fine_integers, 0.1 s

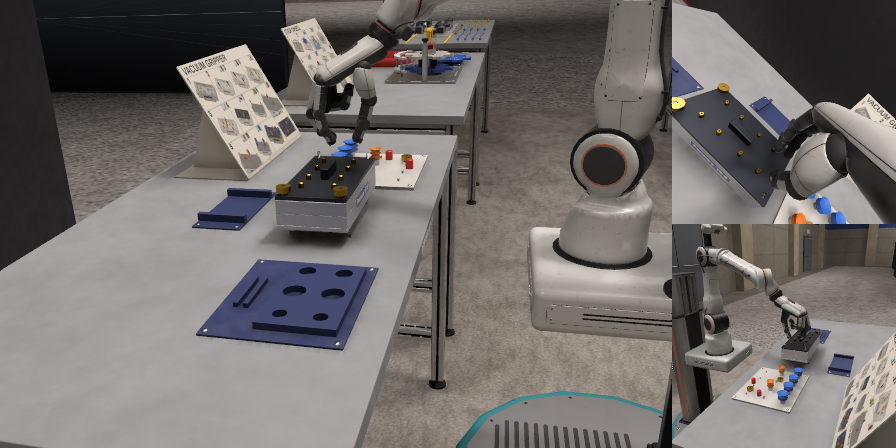R 557 -81 142, 1 1 -100, 98 22 1, 31, tips 21 40 177, 34 93 178, 9 92 178, -14 57 94, -30 55 85. Base. Camera 251 1203 468, 23 -90 -37, -97 -23 -4
55659,-8145,14223,19639,24481,159,3079,2144,4038,17683,3390,9274,17808,887,9220,17761,-1367,5717,9418,-2995,5544,8474,0,0,0

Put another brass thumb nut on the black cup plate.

54258,-13266,14078,18685,25262,-45,3079,2172,4024,17677,3352,9337,17798,885,9288,17767,-1369,5717,9429,-3028,5569,8421,17,-2,-3
